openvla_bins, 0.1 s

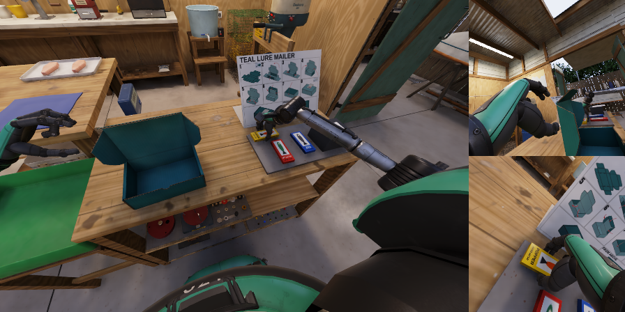R 131 -96 697, -2 65 76, -31 -73 61, 48, tips 14 19 124, 24 82 125, 6 83 126, -9 40 62, -21 39 56. L -417 -47 396, 89 2 46, -22 90 38, 59, tips 15 -10 124, 24 -84 126, 6 -84 125, -10 -40 66, -21 -39 60. Base. Head -18 46. Camera 496, 3 -64 -77

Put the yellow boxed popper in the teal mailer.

128 128 128 128 128 128 82 128 135 126 128 125 127 128 125 127 127 129 126 128 128 126 128 128 128 128 128 128 158 128 128 128 128 128 128 128 128 128 128 128 128 128 128 128 128 128 128 128 128
